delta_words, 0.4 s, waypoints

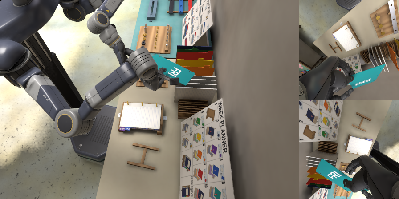R 26 597 512, 42 43 80, -31 89 -32, 18, tips 15 29 124, 23 62 125, 6 63 125, -10 40 66, -21 39 59. L -51 595 580, 96 26 -13, 29 -87 40, 0, tips 16 -42 124, 26 -52 125, 9 -53 125, -10 -43 56, -22 -41 51. Base. Camera 956, -4 84 55, 100 5 0

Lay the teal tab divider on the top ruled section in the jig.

R right 6 down 7 away 12 tipaway 0 close 15t500507500i500492500m500492500r500500500l500500500 L away 1 tipaway 0t501471486i495512494m496514492r500500500l500500500 B500500500
